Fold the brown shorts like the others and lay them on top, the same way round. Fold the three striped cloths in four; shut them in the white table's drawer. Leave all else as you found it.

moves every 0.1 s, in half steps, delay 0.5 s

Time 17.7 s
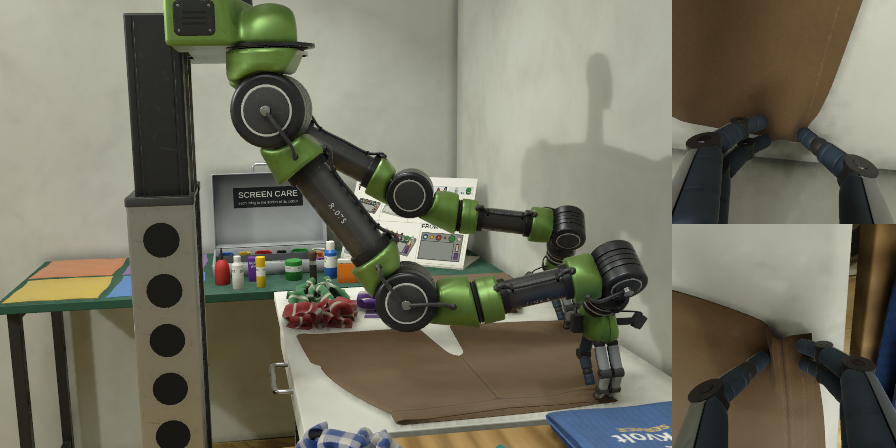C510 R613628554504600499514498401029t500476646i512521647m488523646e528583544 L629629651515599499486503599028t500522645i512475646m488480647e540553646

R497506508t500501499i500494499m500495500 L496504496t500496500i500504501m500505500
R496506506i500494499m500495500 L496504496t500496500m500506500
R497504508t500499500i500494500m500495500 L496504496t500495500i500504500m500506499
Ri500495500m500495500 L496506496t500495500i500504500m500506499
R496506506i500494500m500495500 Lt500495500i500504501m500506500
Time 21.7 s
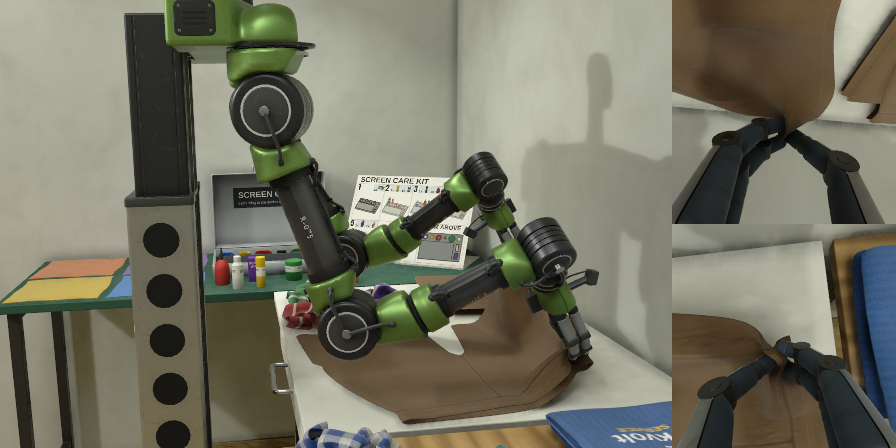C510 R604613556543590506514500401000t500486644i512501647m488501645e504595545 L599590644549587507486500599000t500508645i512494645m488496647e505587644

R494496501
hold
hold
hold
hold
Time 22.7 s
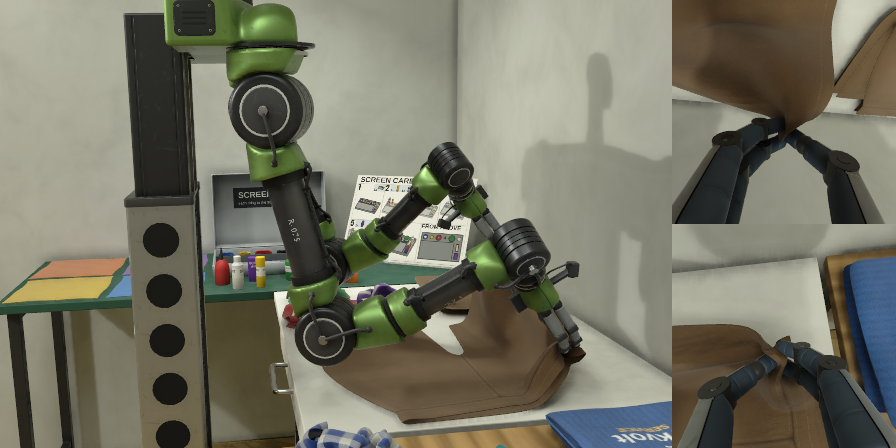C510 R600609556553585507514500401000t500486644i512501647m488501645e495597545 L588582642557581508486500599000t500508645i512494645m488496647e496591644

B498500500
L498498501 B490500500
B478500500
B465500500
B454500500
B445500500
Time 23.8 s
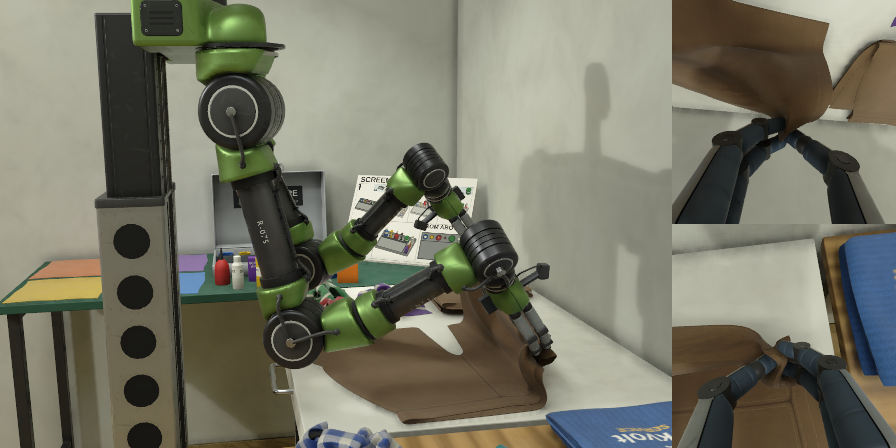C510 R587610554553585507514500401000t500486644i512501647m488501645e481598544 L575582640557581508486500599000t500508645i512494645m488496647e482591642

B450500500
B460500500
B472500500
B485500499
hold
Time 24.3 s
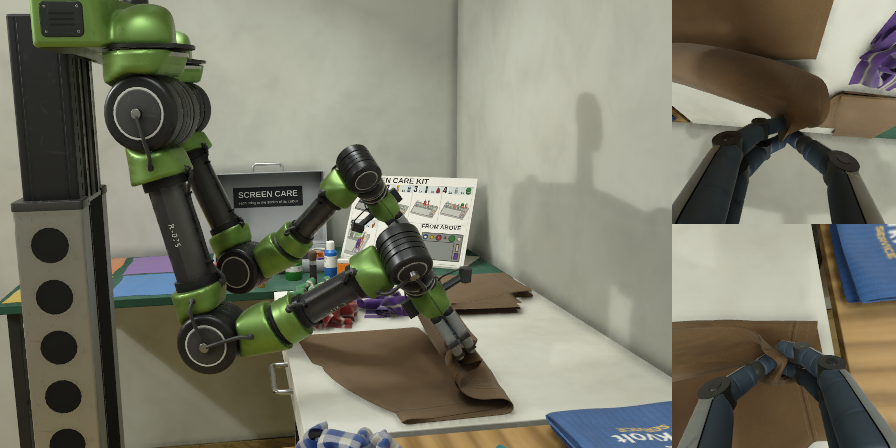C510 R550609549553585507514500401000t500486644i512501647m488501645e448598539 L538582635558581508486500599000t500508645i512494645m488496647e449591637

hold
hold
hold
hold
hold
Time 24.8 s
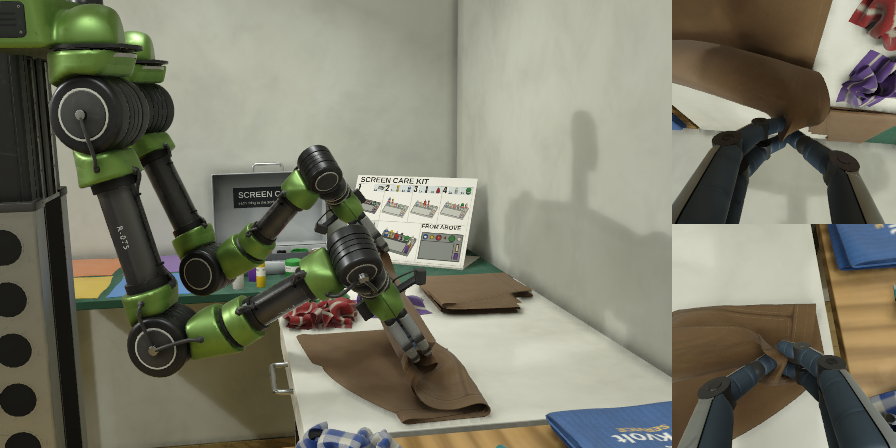C510 R534609547553584507514500401000t500486644i512501647m488501645e430597536 L522581632558581508486500599000t500508645i512494645m488496647e431591635

hold
hold
hold
hold
hold
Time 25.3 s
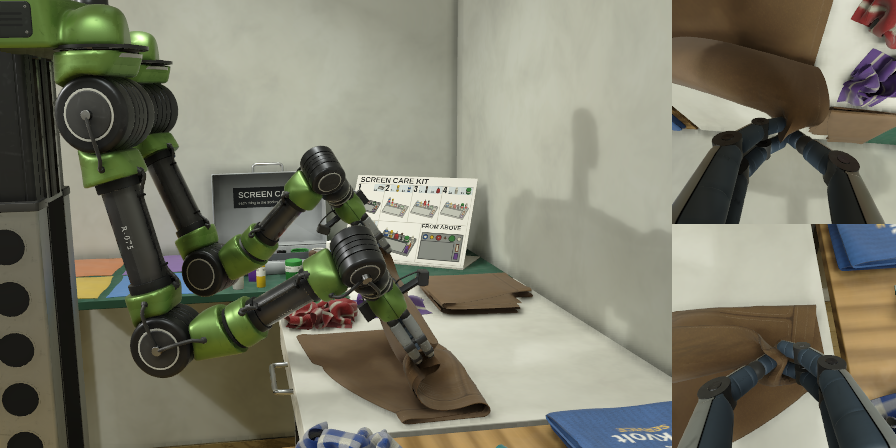C510 R534609547553585507514500401000t500486644i512501647m488501645e430598536 L523582632558581508486500599000t500508645i512494645m488496647e431591634

hold
hold
hold
hold
hold
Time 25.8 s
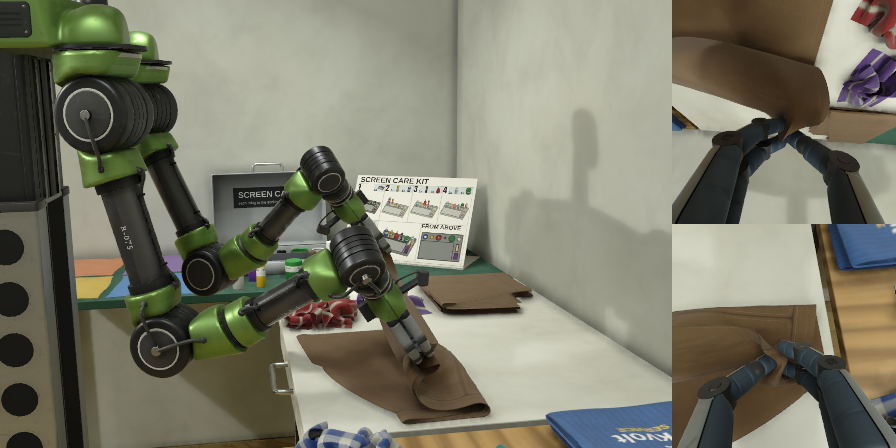C510 R535609547553585507514500401000t500486644i512501647m488501645e429597536 L523582632557581508486500599000t500508645i512494645m488496647e431591634

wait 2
R505494502501502493500 L505494502502500495500
R517490503500502487500 L515488504501500488500
R529486504501504479500 L527482504503500479500
R537484506502506472500 L535478507503500474500
R541482506503508470500 L539476507503500470500
R541482506504508467500 L541476506504500469500
R540480504503508465500 L539478507504500469500
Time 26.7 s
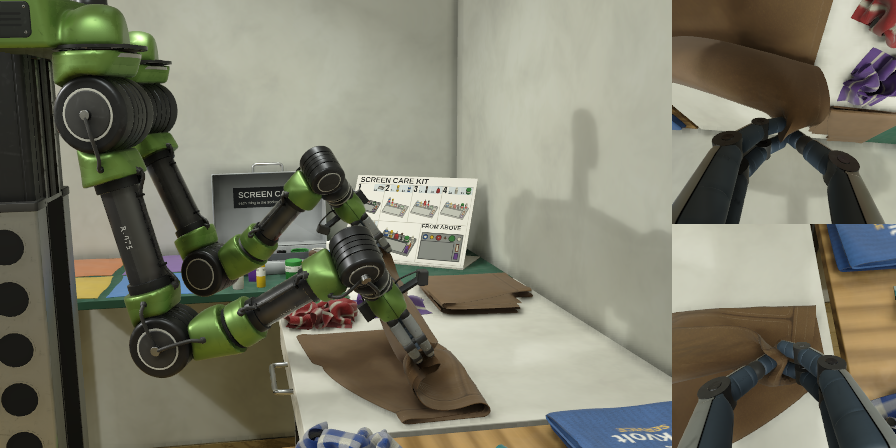C510 R535609547554584507513500401000t500486644i512501647m488501645e429598536 L523582632559581509486500599000t500508645i512494645m488496647e431591634

R537482506503508465500 L537478506504500469500
R534482505503508465500 L534480505504500467500
R534484505503508465500 L532480506504500467500
R531486504501506466500 L530482505504500467500
R529486504499506467500 L529482504504500467500
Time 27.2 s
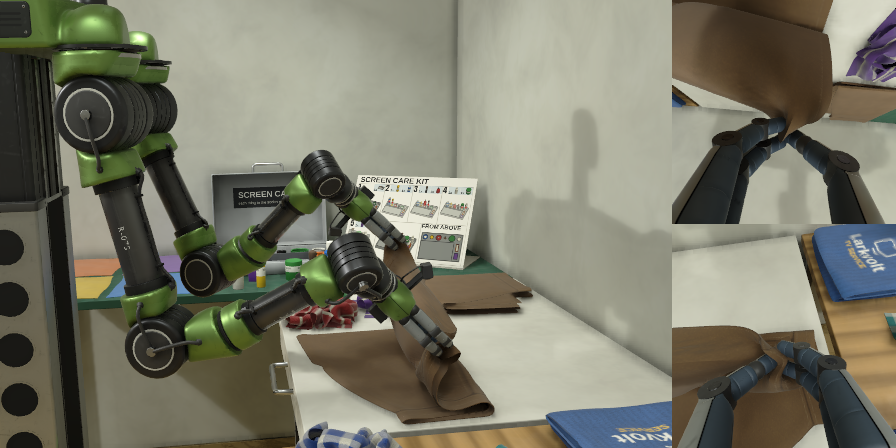C510 R544606548570572506509500400000t500486644i512501647m488501645e427598537 L532577634573568510486500599000t500508645i512494645m488496647e430592635

R527486504499506467500 L527484504505500466500
R527486504499506467500 L526484503505500466500
R525486505499506467500 L525484505505500466500
R525486505499506467500 L524486504505500466500
R525488505499508467500 L522486504505500466500
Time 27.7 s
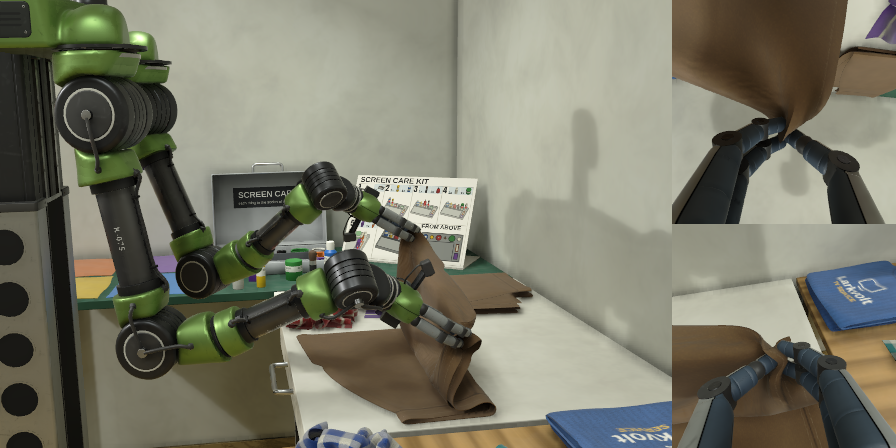C510 R552602549585553503504500400000t500486644i512501647m488501645e423599538 L540573635586549512486500599000t500508645i512494645m488497647e427593636

R524488504499508467500 L522488504504500464500
R522488504499506467500 L522486504504502464500
R520488504499506467500 L522488504504500464500
R520488504499506467500 L520488504505500466500
R517488503499508467500 L518490504504500467500
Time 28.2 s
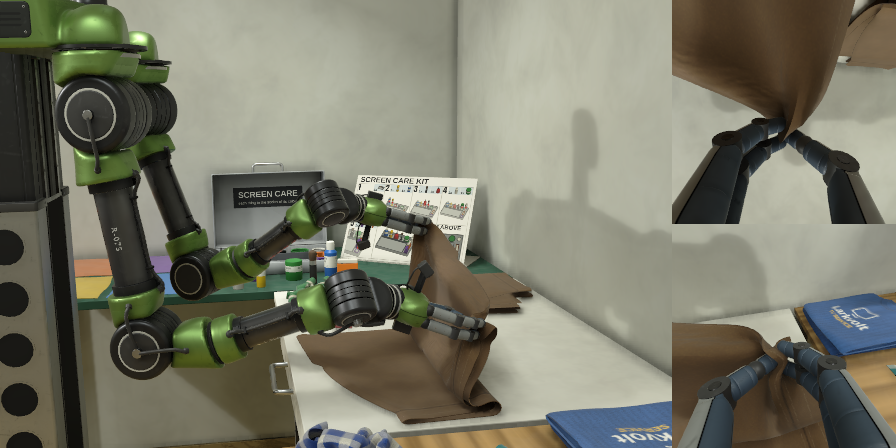C510 R558599550595531499499499400000t500486643i512501647m488501645e421599539 L546569635595527514486500599000t500508645i512494645m488497647e424594637

R517490503499508467500 L515492504504500467500
R515490504497506468500 L515492504504500467500
R513492503497506472500 L513494503505500470500
R507494501497504477500 L508494503504500476500
R503496501499504485500 L503496501
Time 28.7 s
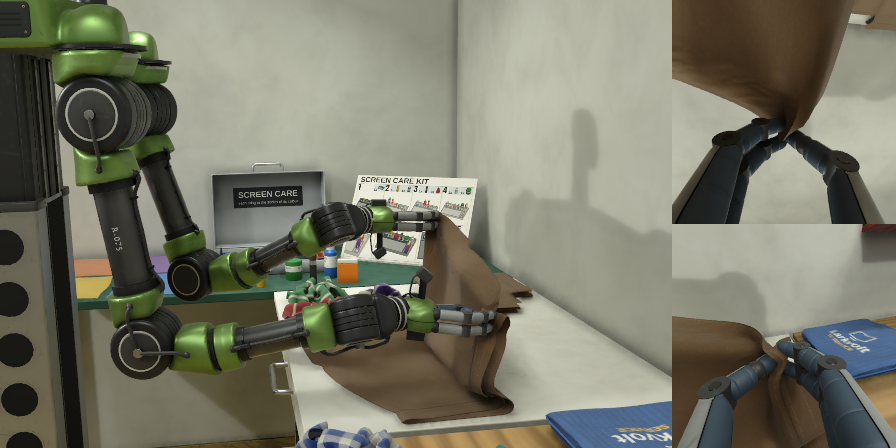C510 R563597550599508494494499400000t500486643i512501647m488501645e420599539 L551566636599502514486500599000t500507645i512494645m488497647e422595638

R500496500
L498496501501500497500
hold
hold
hold
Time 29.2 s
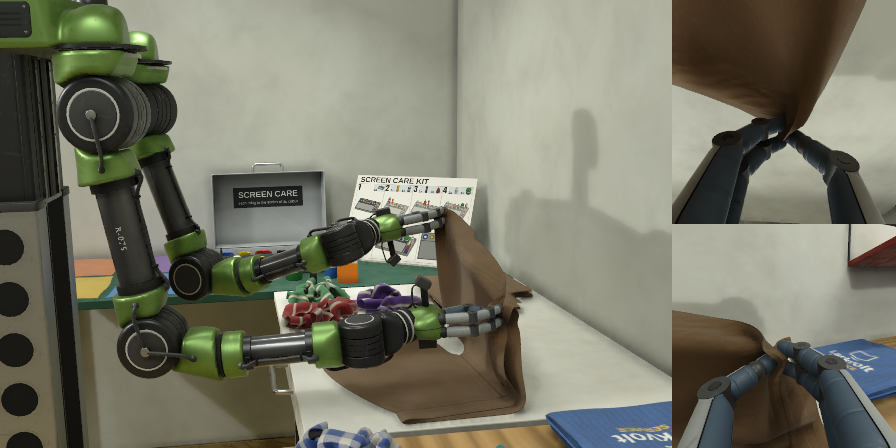C510 R566595551599488490490500400000t500486643i512501647m488501645e423599539 L554565637597481514486500599000t500507645i512494645m488497647e423595639

hold
hold
hold
hold
hold
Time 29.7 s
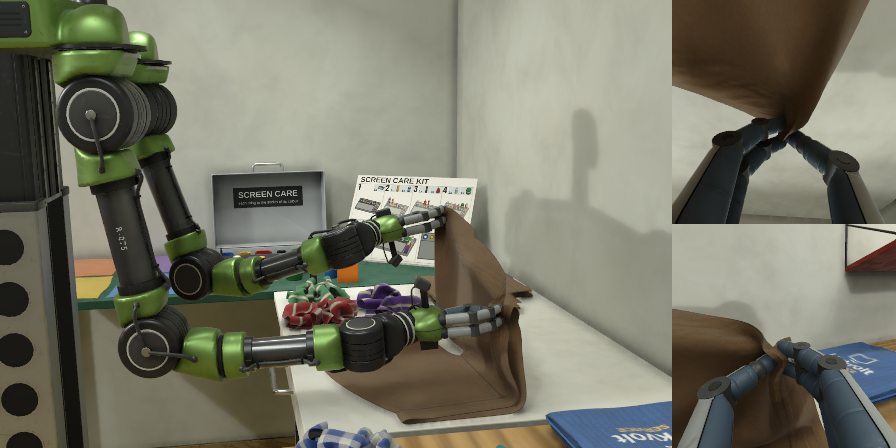C510 R566594551598486489489500401000t500486643i512501647m488501645e423599539 L554565637597479514486500599000t500507645i512494645m488497647e423595639

hold
hold
hold
hold
hold
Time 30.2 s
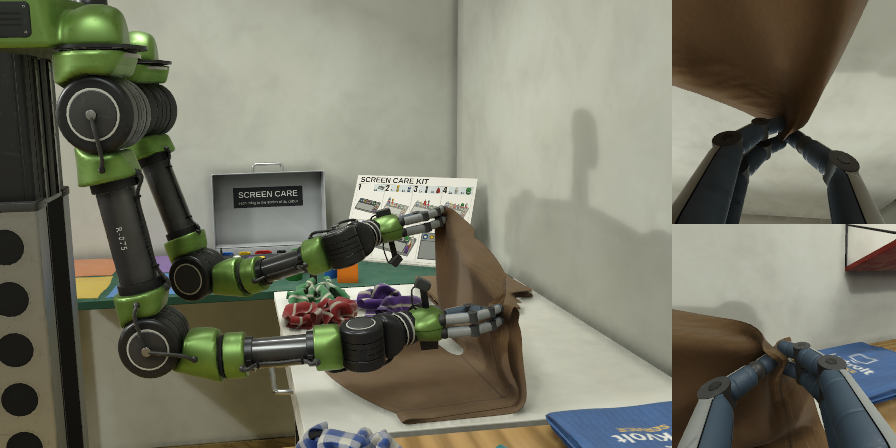C510 R566594551598486489489500401000t500486643i512501647m488501645e423599539 L554565637597479514486500599000t500507645i512494645m488497647e423595639

hold
hold
hold
hold
hold
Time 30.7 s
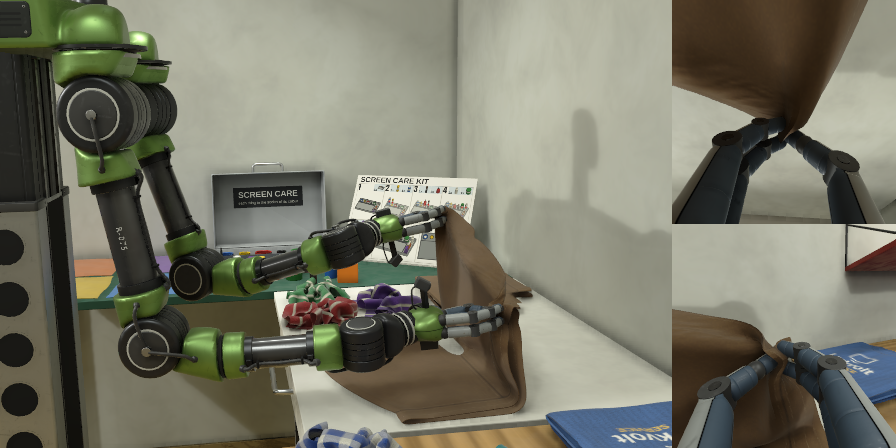C510 R566594551598486489489500401000t500486643i512501647m488501645e423599539 L554565637597479514486500599000t500507645i512494645m488497647e423595639

hold
hold
hold
hold
hold
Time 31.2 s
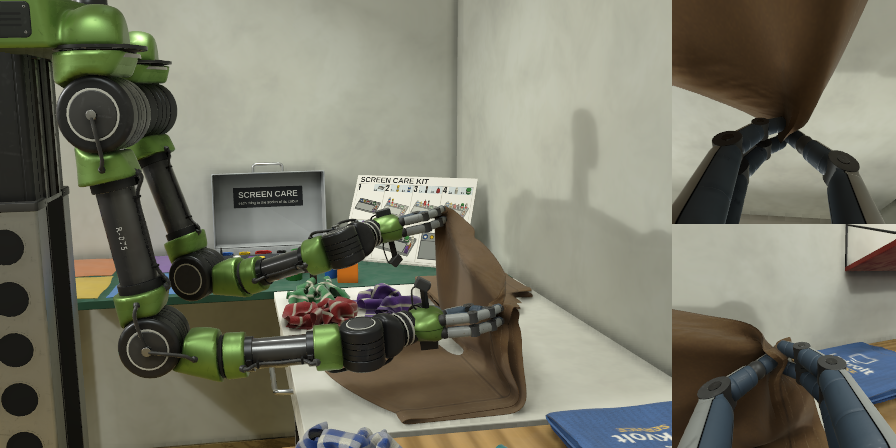C510 R566594551598486489489500401000t500486643i512501647m488501645e423599539 L554565637597479514486500599000t500507645i512494645m488497647e423595639

hold
hold
hold
hold
hold
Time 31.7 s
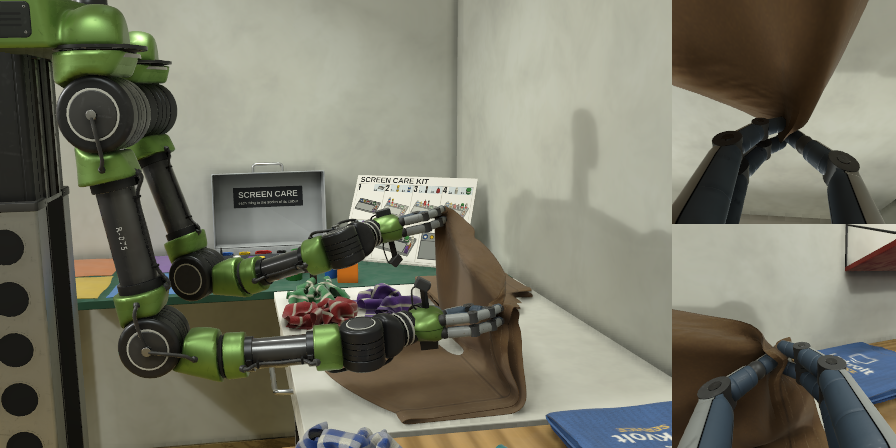C510 R566594551598486489489500401000t500486643i512501647m488501645e423599539 L554565637597479514486500599000t500507645i512494645m488497647e423595639

hold
R493502499501500502500 L488508499
R488508499500500504500 L477518498499500503500
R481516498501498506500 L464532496499500507500
R474520497501498506500 L455540496498500510500
R471522496502500508500 L448548495498500510500
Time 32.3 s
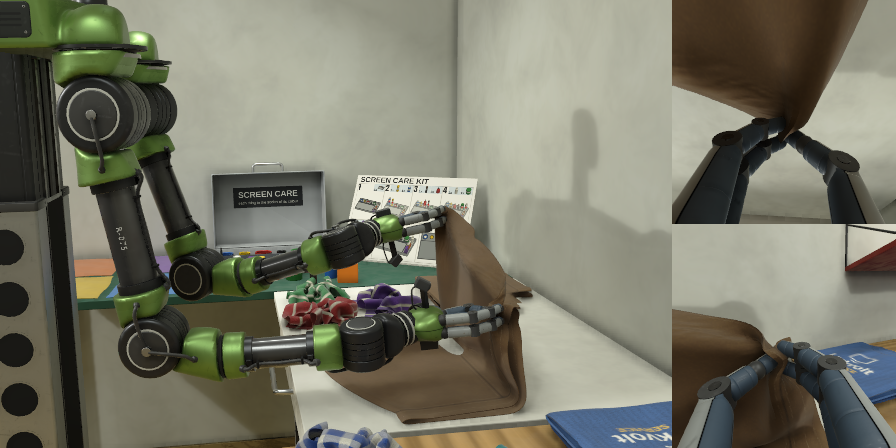C510 R566594551598486489489500401000t500486643i512501647m488501645e423599539 L554565637597479514486500599000t500507645i512494645m488497647e423595639

R471524496500500509500 L445550494498500510500
R471524496501500511500 L445550494499500512500
R471526496501498511500 L446548496499500512500
R471524496501498511500 L446550496499500512500
R470524497500498509500 L445550494498500510500
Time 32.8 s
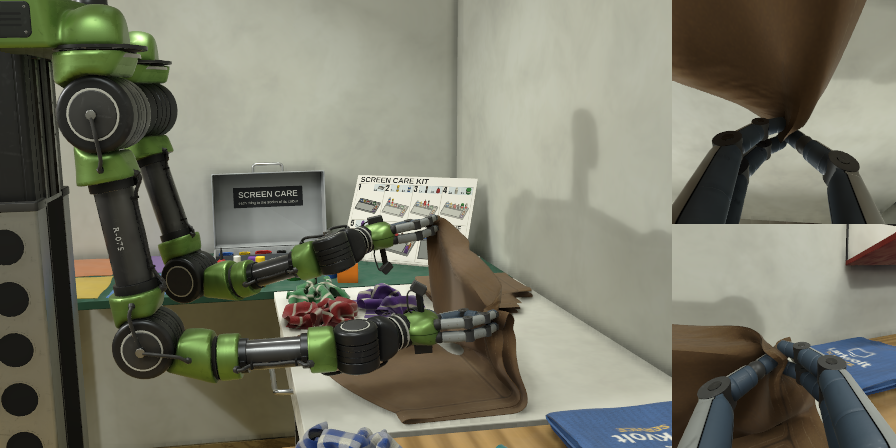C510 R564597551599489490490500400000t500486643i512501647m488501645e421599539 L550569636597483514486500599000t500508645i512494645m488497647e418596640

R470524497503500510500 L445550494499500512500
R470524497503500510500 L447548493499500512500
R471524496501500511500 L445548494497500513500
R470524495500500509500 L445550494497500513500
R470522495500498509500 L445548492497500513500
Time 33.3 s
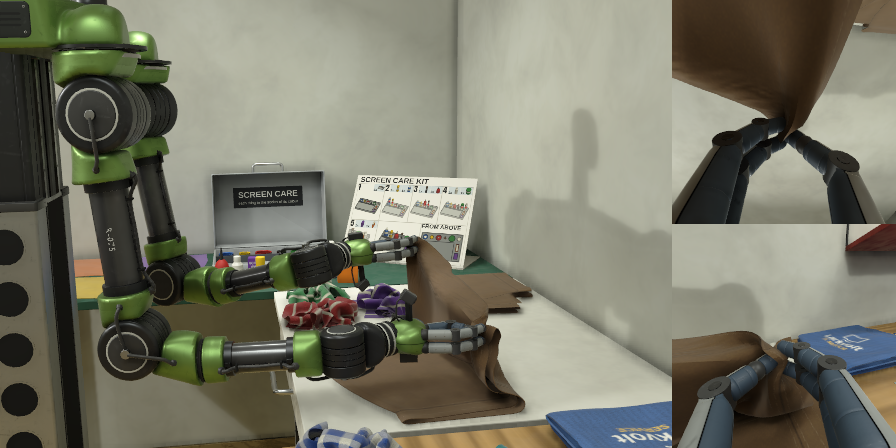C510 R558603550600497491491500400000t500486643i512501647m488501645e415600539 L538581634599492514486500599000t500508645i512494645m488497647e408599643

R469522496501498511500 L445548494498500514500
R470522497502498513500 L445546494496500520500
R470522497502496513500 L447546493496500524500
R470522497500496513500 L447544493496500527500
R470522495500496513500 L447546493496500529500
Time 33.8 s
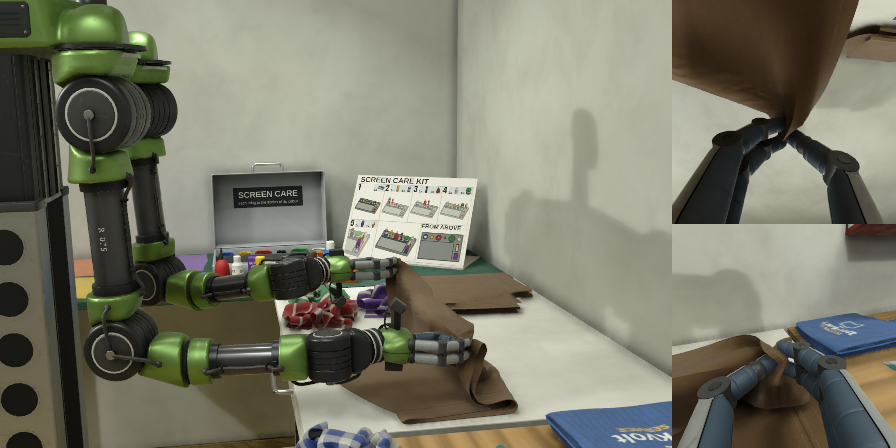C510 R552609549600504491491500400000t500486643i512501647m488501645e409600539 L527592633599500514486500599000t500507645i512494645m488497647e399600647

R470522495500496513500 L447544493496502529500
R469522496501496515500 L445544494496500529500
R469520496501496515500 L445544494496500529500
R469520496501496515500 L445544494496500529500
R469520496500496513500 L447544493496500529500
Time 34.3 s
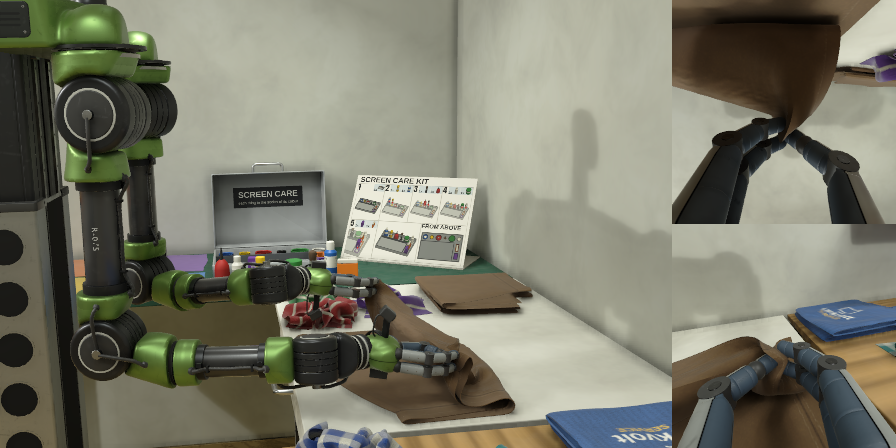C510 R546614548599513494494500400000t500486643i512501647m488501645e404600540 L516602631598516514486500599000t500507645i512494645m488497647e391600651

R470520495502496513500 L447542493496500529500
R470520495502496513500 L448542495496500529500
R471518496502496513500 L448540495496500529500
R473516496499496512500 L455536496496500524500
R479514497500496509500 L462528496496500520500
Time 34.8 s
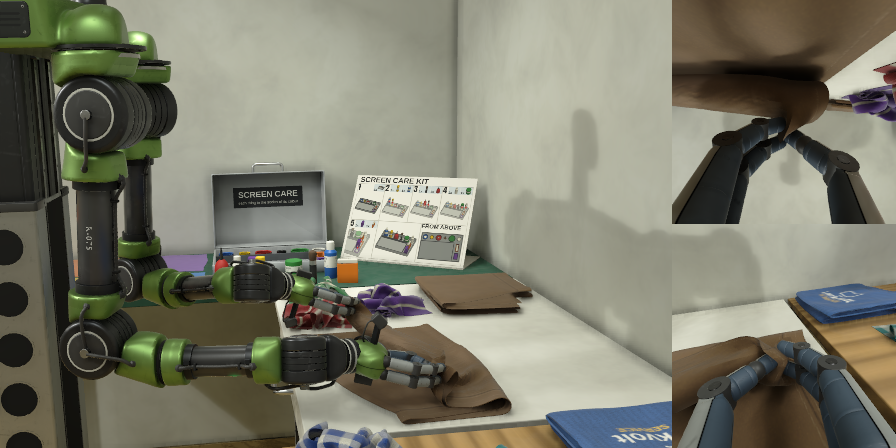C510 R540619547597524497497500400000t500486643i512501647m488501645e400599540 L505612630592536513486500599000t500507645i512494645m488497647e386599654

R486508498501498506500 L477518498497500513500
hold
hold
hold
hold
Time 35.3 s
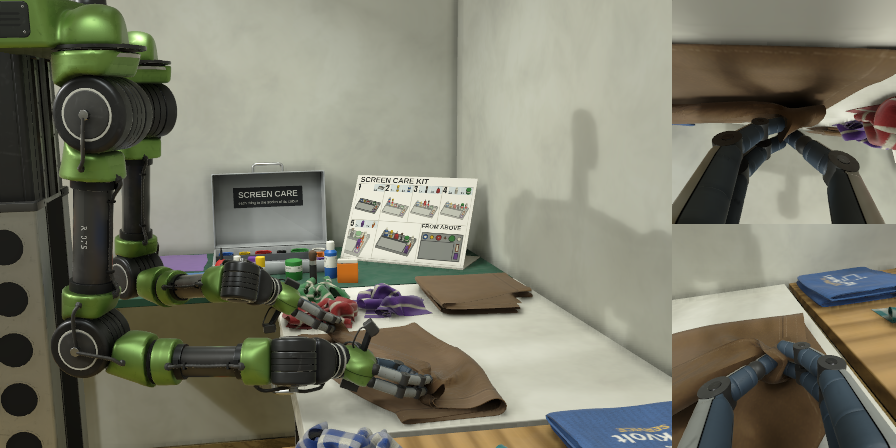C510 R534623546595532500500500400000t500486643i512501647m488501645e396599541 L495621628584553512486500599000t500507645i512494645m488497647e383599657

L496498500
hold
hold
hold
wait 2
R497498499 L488498499502500495500
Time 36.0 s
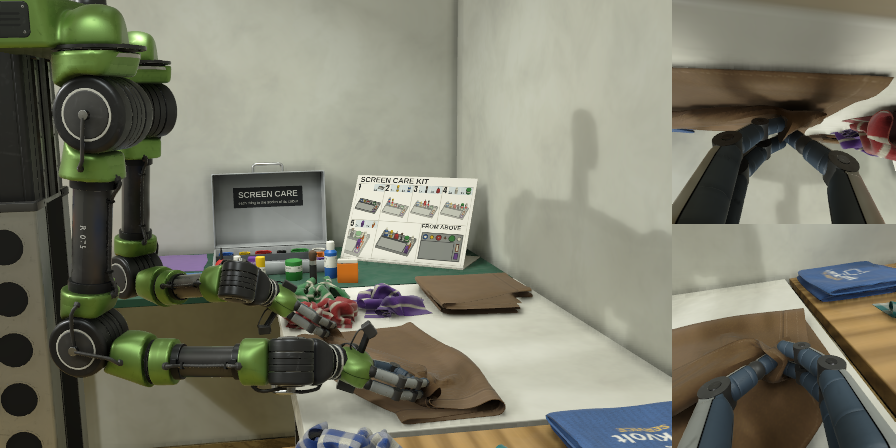C510 R533624546594534500500500400000t500486643i512501647m488501645e395599542 L493623628581557511486501599000t500507645i512494645m488497647e383599658

R495498498499500498500 L479496499504500489500
R490498498500500496500 L468494498504500480500
R487498497499500494500 L463492498505500475500
R490498498499502494500 L468494498505500470500
L477498498504500469500
R496496497500502496500 L484500499504500469500
R497496499500500496500 L489502501504500469500
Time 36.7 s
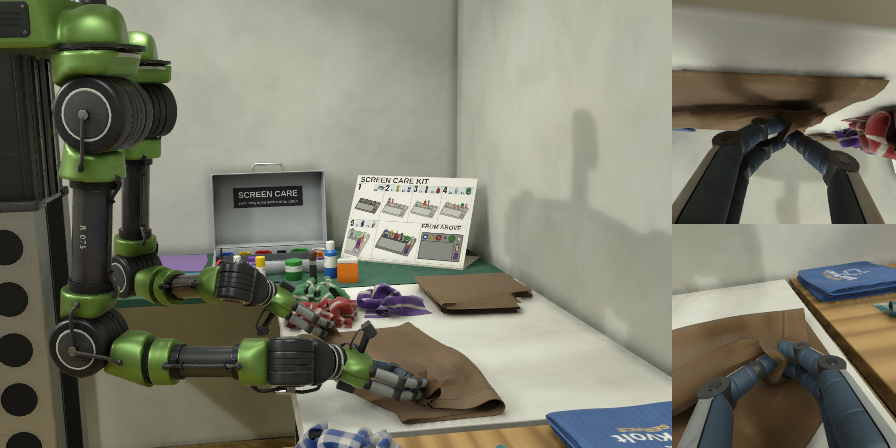C510 R533624546594534500500500400000t500486643i512501647m488501645e395599542 L491623628583555512486500599000t500507645i512494645m488497647e382598659

L491502500504500469500
R497498499 L492504502504500469500
R496498497501500497500 L492504502504500469500
L494504501504500469500
R497498499500500496500 L494504501504500469500
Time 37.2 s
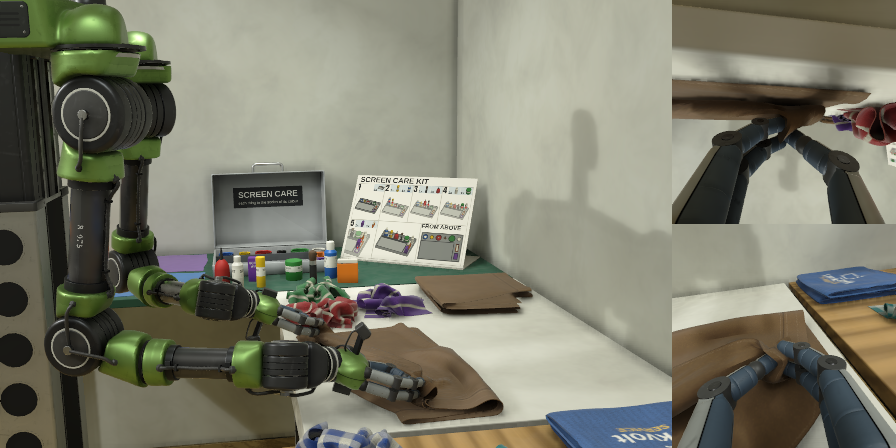C510 R531624546595531500500500400000t500486643i512501647m488501645e393598542 L486622627592537513486500599000t500507645i512494645m488497647e379597665

R497498499 L496504500504500469500
L496504502504500469500
R497498499499500498500 L496504502504500469500
R497498499501500497500 L496504502504500471500
L497502499504500476500
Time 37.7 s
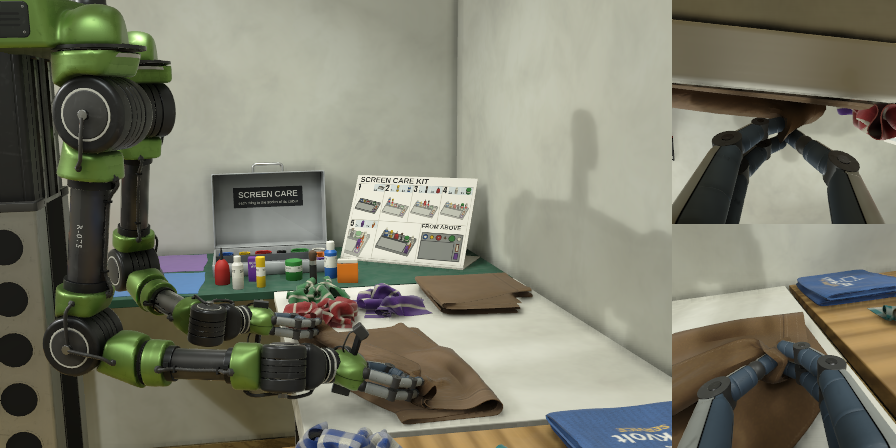C510 R531624546596529500500500400000t500486643i512501647m488501645e393598542 L485622627598515514486500599000t500507645i512494645m488497647e379597667

hold
L498500501
hold
hold
hold
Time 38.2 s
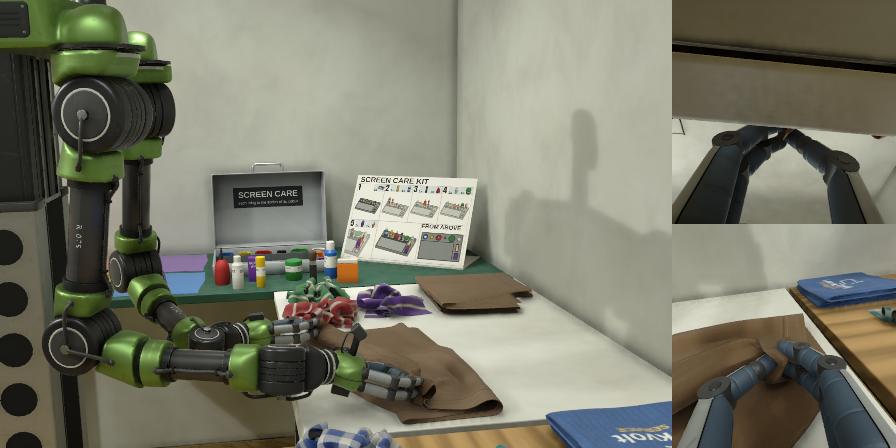C510 R530623546596527500500500400000t500486643i512501647m488501645e392598542 L485622627599493514486500599000t500507645i512494645m488497647e381597665

L498498501499500507500
R500500500499502498500 L498496501498500514500
R500498500 L498494501496500524500
L498492501496500531500
R500496500 L500490500496500536500
R503496501500502500500 L502490499495500538500
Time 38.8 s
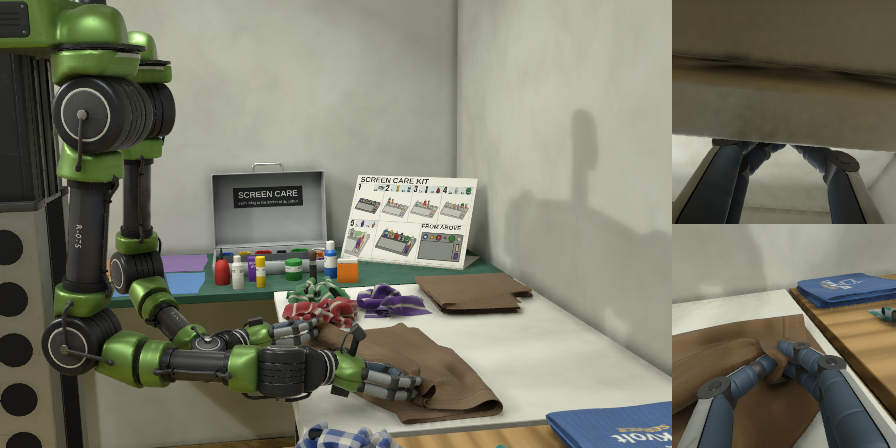C510 R530623546597526500500500400000t500486643i512501647m488501645e392598542 L485622627598486514486500599000t500507645i512494645m488497647e382598664

R504496500 L504488500495500538500
R504494500 L505486502495500538500
R504494500 L508484503496500538500
R507492501500502500500 L510482502496500536500
R513488503501504497500 L520472504496500529500
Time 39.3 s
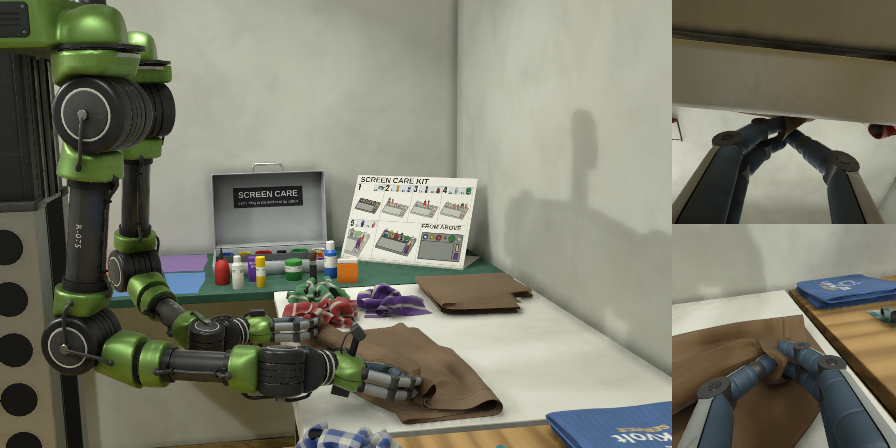C510 R530623546597526500500500400000t500486643i512501647m488501645e392598542 L485622627599503514486500599000t500507645i512494645m488497647e380597666

R520484504499504494500 L534462505
R527478504500504491500 L549450509
R533474504500504491500 L561442510502498499500
R536470504501504493500 L565438510502500495500
R537470506499502494500 L567436509
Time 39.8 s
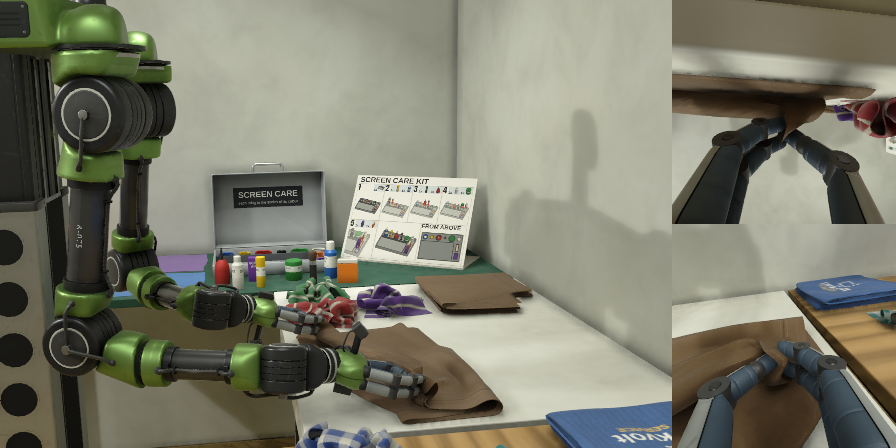C510 R532622546597526499499500400000t500486643i512501647m488501645e393598542 L487620627594531513486500599000t500507645i512494645m488497647e379597666

R537470506499502494500 L568436511501500493500
R537470506499502494500 L570436510
R537470506499502494500 L570436510501500493500
R537470506499502494500 L570436510
R536470504499502494500 L570438510501500493500
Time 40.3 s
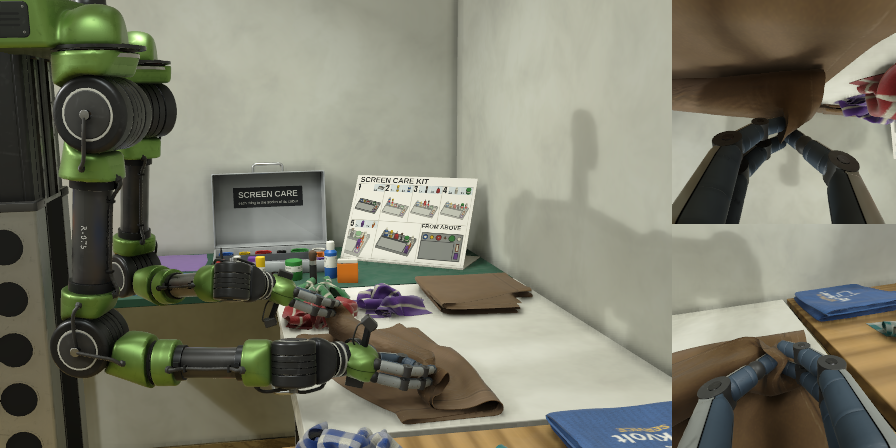C510 R537618547598521496496500400000t500486643i512501647m488501645e397599541 L497611629592537513486500599000t500507645i512494645m488497647e382598659

R536468504501504493500 L571440512501500493500
R537468506501504493500 L572442511502500490500
R538468505500502491500 L572442511502500486500
R539470507500502491500 L572444511503500483500
R538470505500502491500 L572446511504498480500
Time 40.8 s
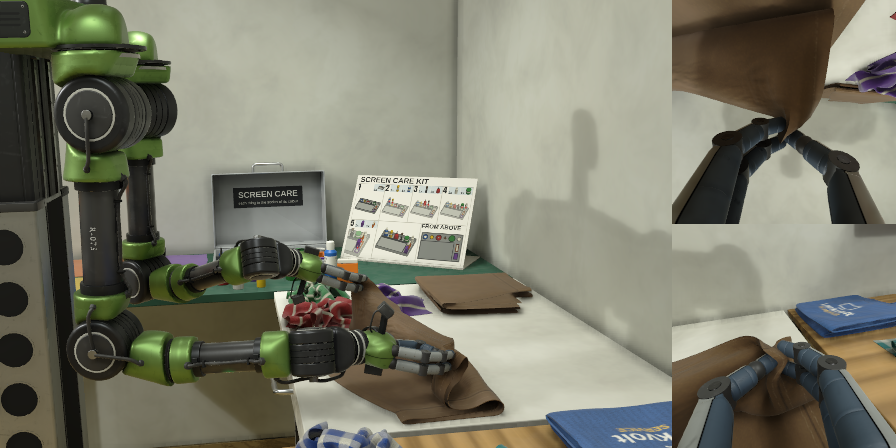C510 R545612548598517494494499400000t500486643i512501647m488501645e404600540 L512598631593534513486500599000t500507645i512494645m488497647e391600651

R538470505500502491500 L575446512503498479500
R538470505497502490500 L575448512503500479500
R539470507497502490500 L575448512503500479500
R539470507498502492500 L577450511504500480500
R539470507500502491500 L577450511502500481500
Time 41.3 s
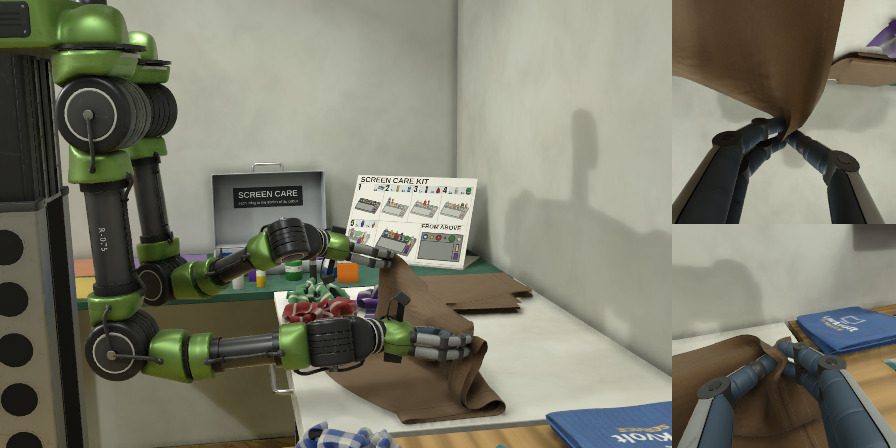C510 R554606549599511492492500400000t500486643i512501647m488501645e411600539 L527586633596526513487500599000t500507645i512494645m488497647e403599644

R538472508500502491500 L575452512502500481500
R534474505500502491500 L565458510503500483500
R527478504499502494500 L553466507502500486500
L531478504502500490500
R505492502
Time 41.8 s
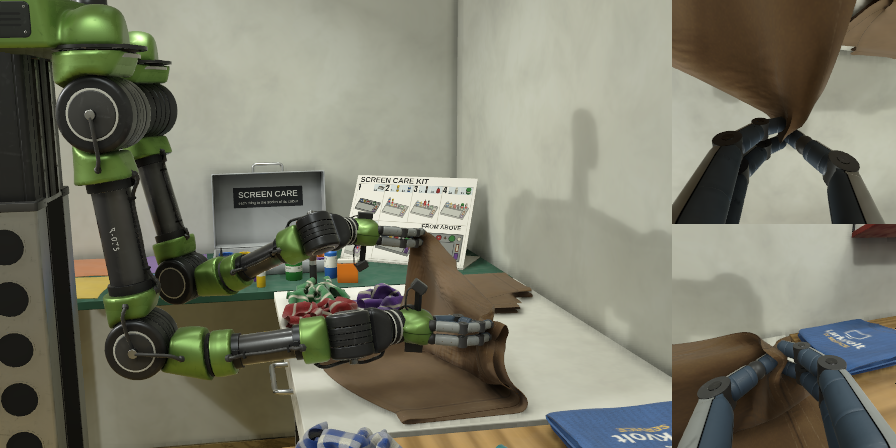C510 R562600550599505491491499400000t500486643i512501647m488501645e419599539 L544575635598512514486500599000t500507645i512494645m488497647e416597640

hold
hold
hold
L498500501
hold
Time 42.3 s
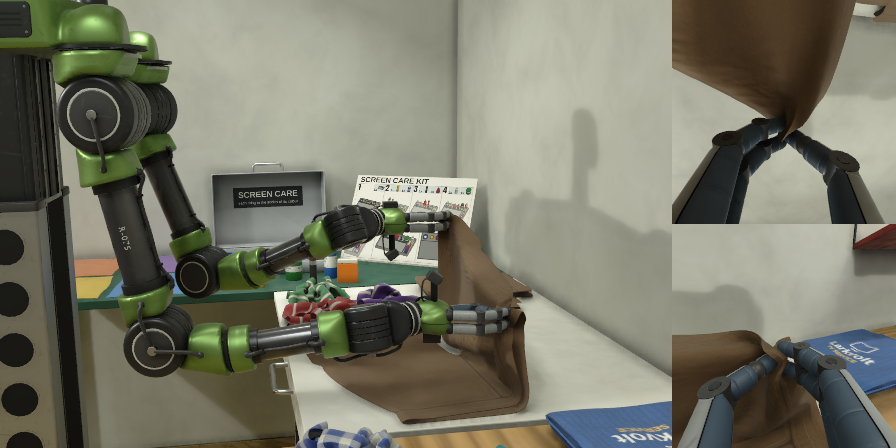C510 R569596551599500490490500401000t500486643i512501647m488501645e425598539 L557567637599501514486500599000t500507645i512494645m488497647e427593638

hold
R498496501
L498500501
hold
hold
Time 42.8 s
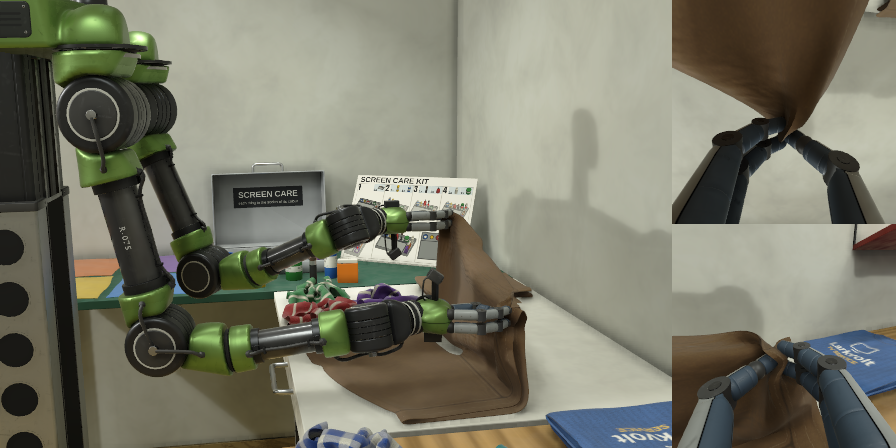C510 R570595551599500489489500401000t500486643i512501647m488501645e426598539 L558566637599500514486500599000t500507645i512494645m488497647e427593638

hold
hold
R493502499 L488506499
R488508499 L479516499499500503500
R479516497501500502500 L465530497
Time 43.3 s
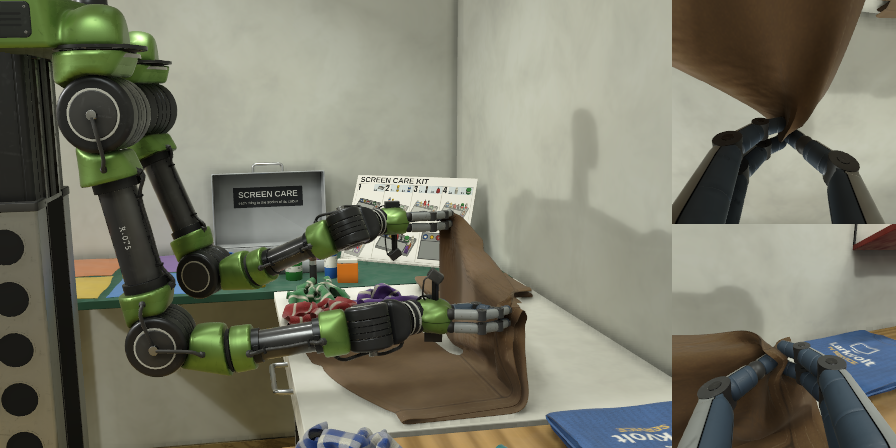C510 R570595551599500489489500401000t500486643i512501647m488501645e426598539 L558567637599500514486500599000t500507645i512494645m488497647e427593638

R474522497500500504500 L455538496498500505500
R470526497 L448546495498500505500
R470526497500500504500 L446546496499500507500
R469526496500498504500 L446548496499500507500
R469526496501498506500 L446548496499500507500
